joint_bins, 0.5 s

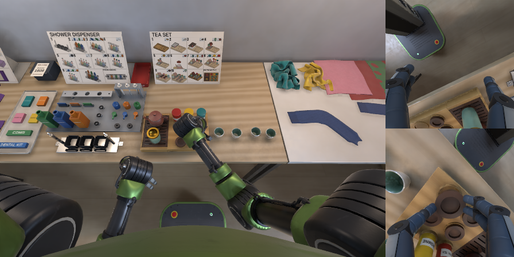R joints -36 6 95 -39 -91 -106, 471 -21 885, 0 0 -100, -74 67 0, 48, tips 0 -33 144, 12 33 147, -12 32 146. L joints -17 -33 134 -37 -87 -111, 282 230 917, 0 0 -100, 58 82 0, 126, tips 0 75 145, 12 -74 146, -12 -74 146. Torso joints 707. Base. Head 0 62. Camera 96 1 1694, 47 0 -88, 0 -100 0

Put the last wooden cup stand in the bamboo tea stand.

129 128 116 128 138 135 66 128 128 128 128 128 128 128 128 128 128 128 128 128 128 128 255 128 128 128 128 128 128 128 128 128 128 128 128 128 128 128
